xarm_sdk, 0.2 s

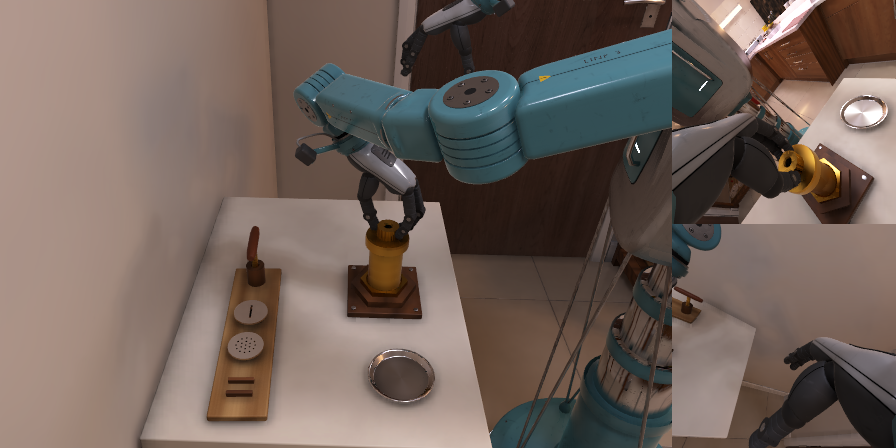R 468 -67 290, 0 0 -100, 100 0 0, 96, tips 15 -13 123, 21 106 124, 4 106 125. L 447 200 141, 0 -2 -100, 99 15 0, 24, tips 15 -29 124, 25 -69 125, 7 -67 125. Base. Camera 208 888 657, 35 -74 -58, -90 -44 1
right.set_servo_cartesian([467.5, -67.3, 289.9, 180.0, 0.1, 90.0])
right.set_gripper_position(850)
right.move_thumb(14.9, -12.5, 122.8)
right.move_index(21.2, 105.6, 124.3)
right.move_middle(4.0, 106.3, 125.3)
left.set_servo_cartesian([447.2, 200.1, 140.5, -179.8, 1.0, 98.7])
left.set_gripper_position(211)
left.move_thumb(15.0, -29.1, 123.6)
left.move_index(24.8, -68.5, 125.0)
left.move_middle(6.6, -67.4, 124.7)
base.move(0.0, 0.0, 0.0)

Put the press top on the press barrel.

right.set_servo_cartesian([467.7, -67.0, 289.7, 180.0, 0.0, 90.0])
right.move_thumb(15.0, -12.0, 123.1)
left.set_servo_cartesian([446.5, 199.8, 140.6, -179.7, 0.3, 86.7])
left.set_gripper_position(210)
left.move_thumb(15.0, -28.2, 123.6)
left.move_index(24.7, -69.4, 125.0)
left.move_middle(6.1, -67.9, 124.8)
base.move(-0.1, 0.2, 0.0)
